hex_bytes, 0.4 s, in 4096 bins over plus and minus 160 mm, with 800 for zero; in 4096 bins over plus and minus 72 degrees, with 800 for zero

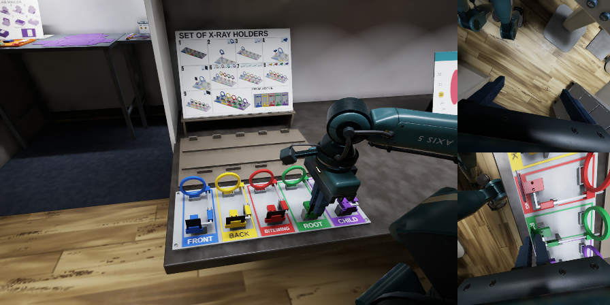R 193 382 314, 0 100 0, -14 0 99, 9. L -455 218 -47, 0 100 0, -87 0 -49, 110. Base. Head -29 37. Camera 460, 0 60 80, 100 0 0

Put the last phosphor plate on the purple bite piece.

8027FF7CE800800800DA9800800800800800800000800800800800800
